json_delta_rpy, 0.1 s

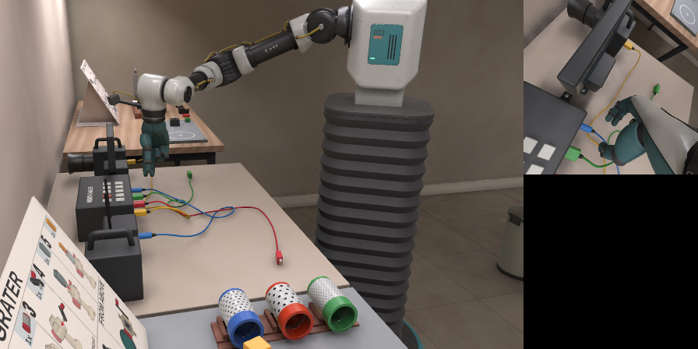R 343 -602 98, 45 16 -88, -80 -35 -48, 37, tips 15 20 124, 23 72 125, 6 73 125, -10 41 65, -22 39 59. Base. Camera 1476 -49 503, -93 -19 -32, -22 98 4

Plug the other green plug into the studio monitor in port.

{"arm": {"position": {"x": -0.6, "y": 2.7, "z": 2.4}}}
